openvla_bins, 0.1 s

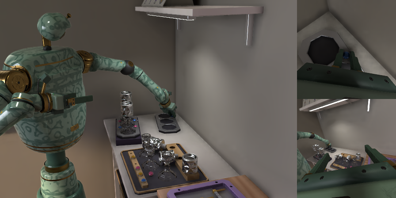R -247 -7 1136, 75 -14 65, 66 9 -75, 110. L 165 112 2136, 39 65 65, 75 17 -63, 21. Base. Camera 784, -3 -95 -30

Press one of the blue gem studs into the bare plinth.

128 128 128 128 128 128 255 128 131 129 128 128 128 0 128 128 128
